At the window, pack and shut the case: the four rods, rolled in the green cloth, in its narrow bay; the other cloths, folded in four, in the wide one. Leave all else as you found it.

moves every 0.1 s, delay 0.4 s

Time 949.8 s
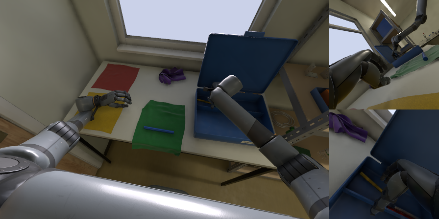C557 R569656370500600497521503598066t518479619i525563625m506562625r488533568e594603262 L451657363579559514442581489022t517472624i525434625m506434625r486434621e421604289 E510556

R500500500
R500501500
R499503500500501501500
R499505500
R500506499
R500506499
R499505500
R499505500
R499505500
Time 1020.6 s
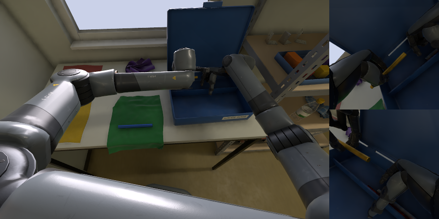C557 R555643382469593482466507594052t522474616i524550624m506536573r488533568e586593280 L521626377495600503498503400008t517465623i525440624m506441624r486458557e438576316 E510556

R507498497499502496500 L477500480502500500500e473498491
R507497498499502496500 L477500480
R507497498499502497500 L477501479502500501500
R507498498499502497500 L477501479502500501500
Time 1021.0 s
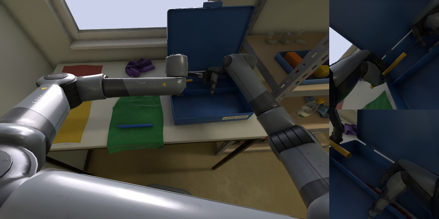C557 R558642382472594482469509595052t522474616i524550624m506536573r488533568e587593279 L514626371495600506498506400008t517465623i525440624m506441624r486458557e430577313 E510556

R507499499499501496500 L478501478502500500500
R507498499499501496500 L478500478502500500500
R507498498499502497500 L478500478502500500500t500493498
R507499498499502497500 L479501477502500500500e477494485
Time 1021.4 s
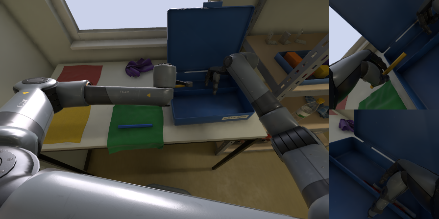C557 R561641381477595481472512595052t522474616i524550624m506536573r488533568e589593278 L503626362495599510498509400008t517465623i525440624m506441624r486458557e418577309 E510556

R507500498499502496500 L480502476502500501500e480494486
R508499499499502496500 L480502477502500501500e481495484
R508500499499502497500 L480504476502500500500e481496482
R507500499499502497500 L481505476503500500500e482496482
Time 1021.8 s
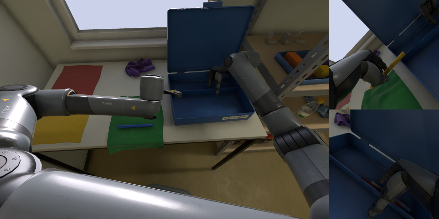C557 R564641380481596480475515596052t522474616i524550624m506536573r488533568e590592278 L494626353496599513498513401008t517465623i525440624m506441624r486458557e407576302 E510556

R507500498499502497500 L482506475503500500500e483497482
R507499498499502497500 L483507475503500500500e485497482
R508500498499502497500 L483509475503500500500e486496482
R508500499499502497500 L484510476503500500500
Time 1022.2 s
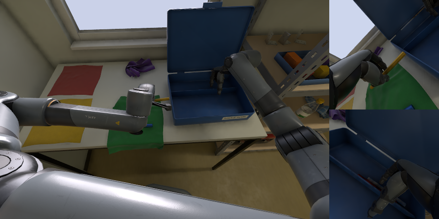C557 R567641380485597479478517596052t522474616i524550624m506536573r488533568e591592278 L486627344495599516498516401008t517465623i525440624m506441624r486458557e398574295 E510556

R507500499499502497500 L484511476503500500500
R507500499499501497500 L484513476503500500500
R507500499499501497500 L485514476504500500500
R507500499499502497500 L486515477504500500500
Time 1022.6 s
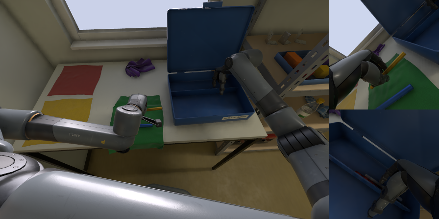C557 R571641379489597478483520596052t522474616i524550624m506536573r488533568e592592278 L477631332495597522497522402008t517465623i525440624m506441624r486458557e391572287 E510556

R507500499499502497500 L488516481503500500500
R506501499499501498500 L491517485502500500500
R505501499499501498500 L494514490502500500500
L496510493e500502498
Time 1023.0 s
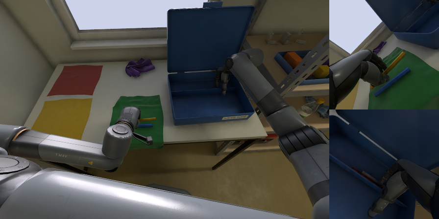C557 R574641378493597477485522596052t522474616i524550624m506536573r488533568e593591278 L472635323496596527498527404008t517465623i525440624m506441624r486458557e386572279 E510556

R501500500 L498505496e501500501
R501500500
hold
hold
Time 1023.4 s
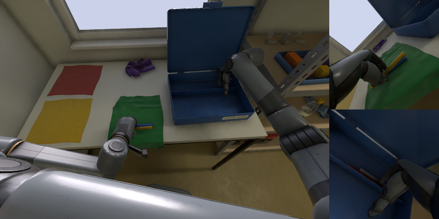C557 R577641378496597475488524596052t522474616i524550624m506536573r488533568e593590278 L467643316496595531497531405008t517465623i525441624m506441624r486458557e384573274 E510556

hold
L500501501
L501502501499500500500
L501503500498500500500
L501504499498501500500
L501505499498501501500
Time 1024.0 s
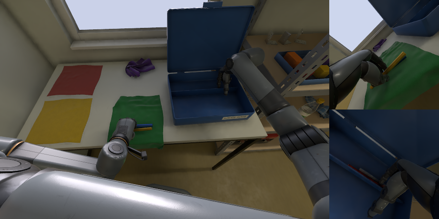C557 R577641378496597475488524596052t522474616i524550624m506536573r488533568e593590278 L467643316496595531498531405008t517465623i525441624m506441624r486458557e384573274 E510556

L501505499497501501500
L501505500497501500500
L500504500498501500500
L499500500500500500500
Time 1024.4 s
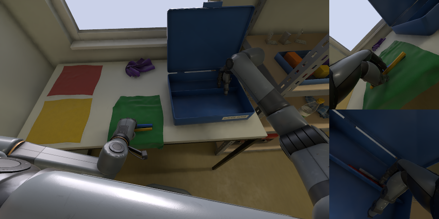C557 R577641378496597475488524596052t522474616i524550624m506536573r488533568e593590278 L467645316496596529497529404008t517465623i525441624m506441624r486458557e384573274 E510556

L499499500
hold
hold
hold
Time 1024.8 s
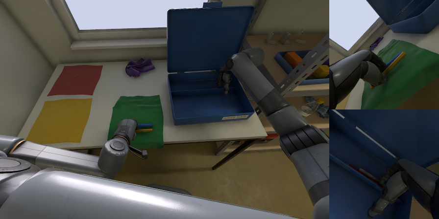C557 R577641378496597475488524596052t522474616i524550624m506536573r488533568e593590278 L467646316495597526495525403007t516464623i525440624m506441624r486458557e385574275 E510556

hold
L500500500499500500500t500496499i500503499m500504498
Lt500499500i500501500m500501500
Lt500501500i500499500m500499500
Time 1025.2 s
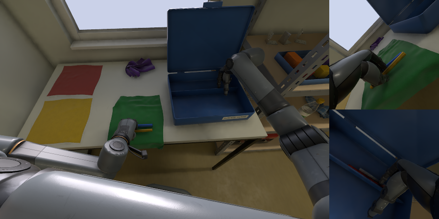C557 R577641378496597475488524596052t522474616i524550624m506536573r488533568e593590278 L467646316495596526496526404008t517465623i525440624m506441624r486458557e385573274 E510556

Lt500501500i500498500m500498500
Lt500502500i500498500m500498500
Lt500503500i500497500m500497500
Lt500503500
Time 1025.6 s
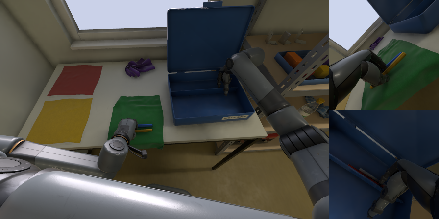C557 R577641378496597475488524596052t522474616i524550624m506536573r488533568e593590278 L467646316495597525496525403008t517465623i525441624m506441624r486458557e384573275 E510556

Lt500503500
Lt500503500i500501500
Lt500503500i500501500
hold
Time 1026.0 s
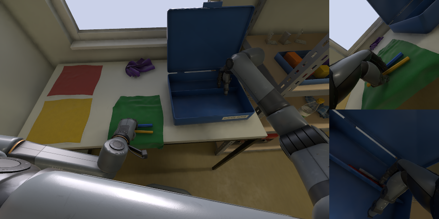C557 R577641378496597475488524596052t522474616i524550624m506536573r488533568e593590278 L467646316495597525496525403012t516467623i525438624m506438625r486458557e384573275 E510556

hold
hold
hold
hold
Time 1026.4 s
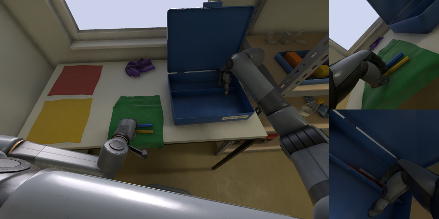C557 R577641378496597475488524596052t522474616i524550624m506536573r488533568e593590278 L467646316495597525496525403015t517469623i525437624m506436625r486458557e384573275 E510556

hold
L500500500501500500500t500507501i500496500m500496500r500501502
L501500500502500500500t500511501i501493500m500494500r500501505
L502499499504500499500t501512501m500494500r500502506
L502499499505500499500t501511501r500501506
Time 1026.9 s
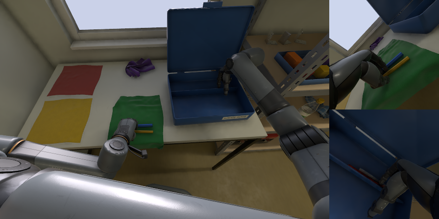C557 R577641378496597475488524596052t522474616i524550624m506536573r488533568e593590278 L467646316495597525496525403016t517469623i525437624m506436625r486458557e384573275 E510556

L502499499505500499500r500501505
L503500500506499499500
L503500500507499499500r500500502
L502500500507499499500
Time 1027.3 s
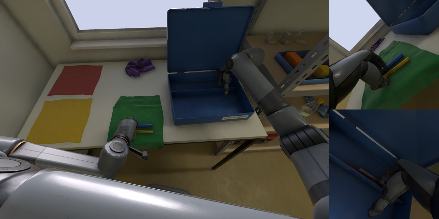C557 R577641378496597475488524596052t522474616i524550624m506536573r488533568e593590278 L468645316496596529496529404028t517476623i526431624m506431625r487459562e385574274 E510556

L502500501507499498500t501502500
L503501502507499498500t501501500
L503501502507499498500t501500500
L502501503507499499500t501499500
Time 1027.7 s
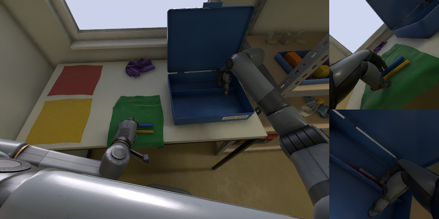C557 R577641378496597475488524596052t522474616i524550624m506536573r488533568e593590278 L469644316497593538497538407034t516480624i526430624m506430625r487460566e385577274 E510556

L501501507505499499500t501499500
L500501510503499499500t501498500
L499500511
L499500509t501498500
